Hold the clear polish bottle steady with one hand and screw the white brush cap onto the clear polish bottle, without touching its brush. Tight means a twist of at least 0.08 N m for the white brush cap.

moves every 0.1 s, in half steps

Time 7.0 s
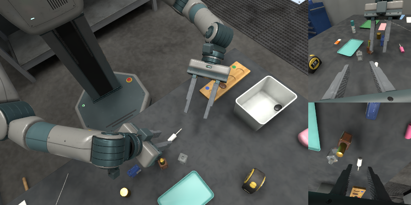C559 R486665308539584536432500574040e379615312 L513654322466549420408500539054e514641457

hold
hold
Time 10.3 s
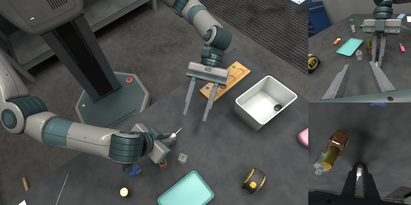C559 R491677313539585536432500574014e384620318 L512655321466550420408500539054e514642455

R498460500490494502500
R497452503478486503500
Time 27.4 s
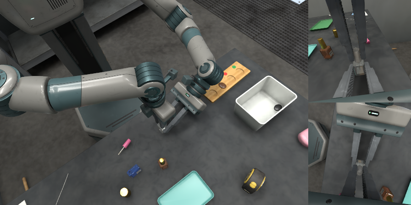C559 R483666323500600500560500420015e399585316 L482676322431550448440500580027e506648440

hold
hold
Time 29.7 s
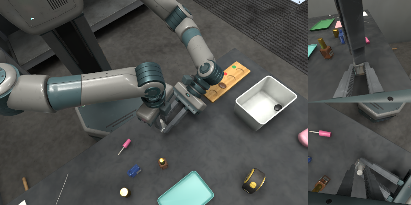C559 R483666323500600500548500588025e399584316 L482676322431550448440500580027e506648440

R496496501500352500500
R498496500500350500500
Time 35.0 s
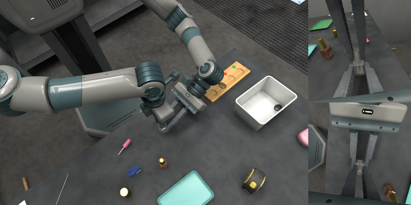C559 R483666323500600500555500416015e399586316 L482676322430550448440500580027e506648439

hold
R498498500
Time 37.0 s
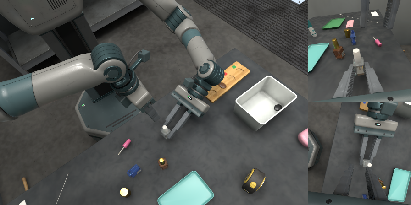C559 R478647323525597497564481425033e379577301 L487673313438550439430500571027e506647436

R452466505495476468500 L548494413500458500500
R454474506496480474500 L546498416500458500500
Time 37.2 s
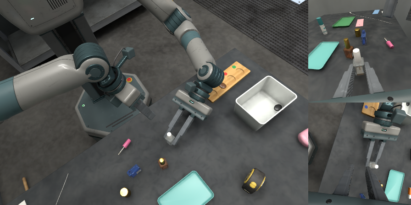C559 R474644323534594497567474430033e371578297 L491673307445550433423500563027e505648434

R460482505497486480500 L545502420500460500500
R472488504499492488500 L539506429500464498500
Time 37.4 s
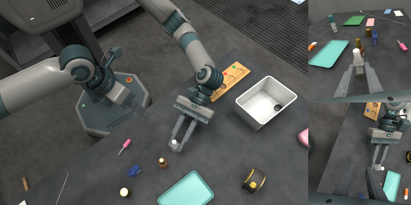C559 R471642323540592498568469433033e365579295 L495673300452550428416500555027e503648431

L532512441500470498500
R492496502 L523514458500478498500
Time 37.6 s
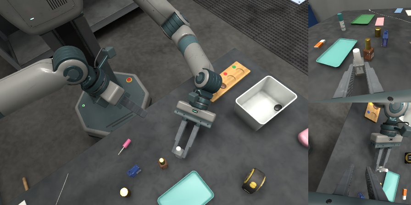C559 R469642323542591498568467434033e362579294 L498674295459550424412500547027e502648428

L513514475
L508510488
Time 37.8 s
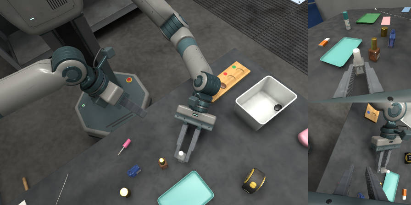C559 R469641323542591498568467434033e361579294 L499675292463550422410500543027e501649427

hold
hold
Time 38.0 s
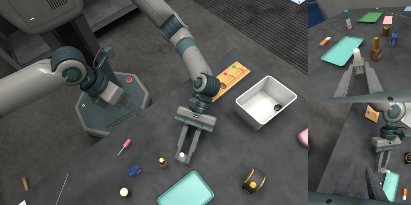C559 R469641323542591499568467434033e361579294 L500676292464550422409500542027e500649426

hold
L498498500500500500519
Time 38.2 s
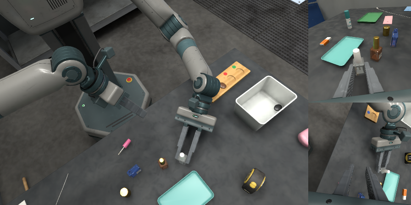C559 R469641323542591499568467434033e361579294 L500676291464550422409500542027e500649426

hold
hold
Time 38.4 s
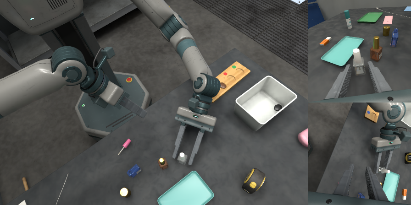C559 R469641323542591499568467434033e361579294 L500676291464550422409500542046e500649426

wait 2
L500492508
L506486517
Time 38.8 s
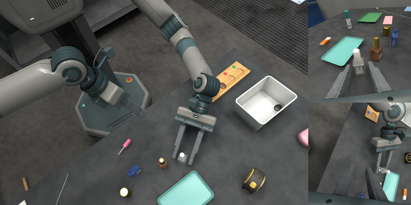C559 R469642323542591499568467434033e361579294 L500676292464550422409500542046e500649426

L514474534
L521462548
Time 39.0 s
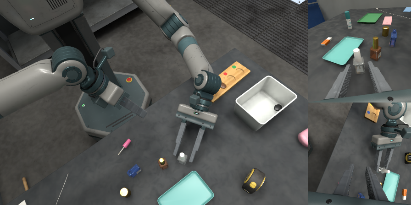C559 R469642323542591499568467434033e361579294 L501674294464550422409500542046e501649428

L526452562
L528446568
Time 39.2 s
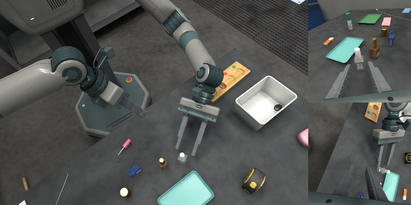C559 R469641323542591499568467434033e362579294 L503670299464550422409500542046e503648432

L528440568
L527438564
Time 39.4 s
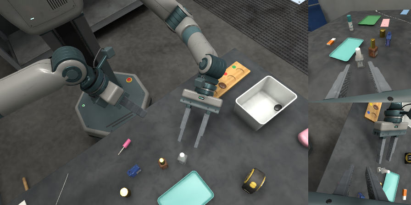C559 R469641323542591499568467434033e361579294 L506666304464550421409500542046e506647437

L523440556
L519442549
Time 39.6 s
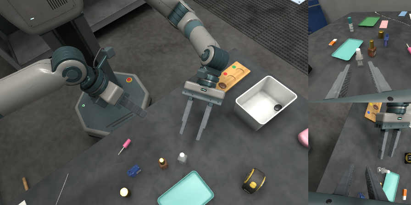C559 R469641323542591499568467434033e361579294 L508661309464550421409500542046e509646441

L515452538
L508466527
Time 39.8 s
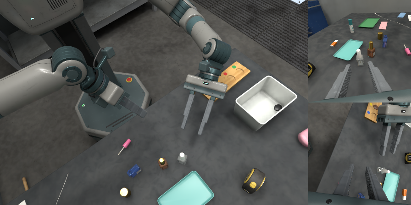C559 R469641323542591499568467434033e361579294 L509658312464550422409500542046e511644444

L504478516
hold
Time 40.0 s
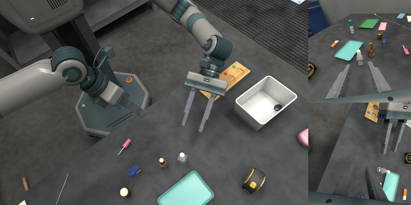C559 R469641323542591499568467434033e361579294 L509656313464550422409500542046e512643445

hold
hold
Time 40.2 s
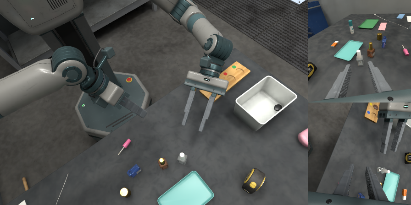C559 R469642323542591499568467434033e361579294 L510656313464550422409500542046e512643446

hold
L498498500
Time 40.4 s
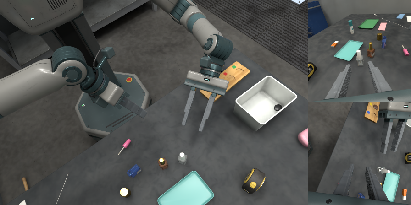C559 R469642323542591499568467434033e361579294 L510656313464550422409500542046e512643446

hold
hold
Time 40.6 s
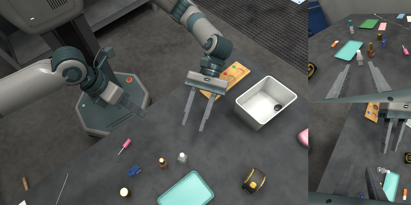C559 R469641323542591499568467434033e361579294 L510656313464550422409500542046e512643446

hold
hold
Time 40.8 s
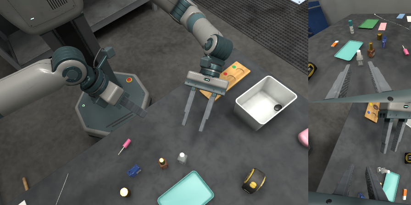C559 R469641323542591499568467434033e361579294 L510656313464550422409500542046e512643446

done
